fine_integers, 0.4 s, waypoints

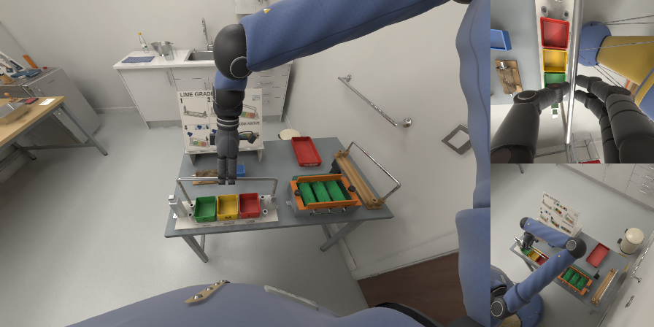R 465 104 306, -23 7 -97, -95 -23 21, 6, tips 0 -14 176, 15 14 178, -15 14 178. Base. Head 6 48. Camera 135 5 743, 67 7 -74, 10 -100 0
46456,10351,30646,23623,-18924,-3457,557,0,-1423,17627,1517,1401,17750,-1517,1368,17804,0,0,0,1000,8299

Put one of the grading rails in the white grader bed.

45554,12430,21671,23134,-19587,-3742,0,0,643,16604,1517,-58,17106,-1517,-308,17110,0,2,2,985,8290
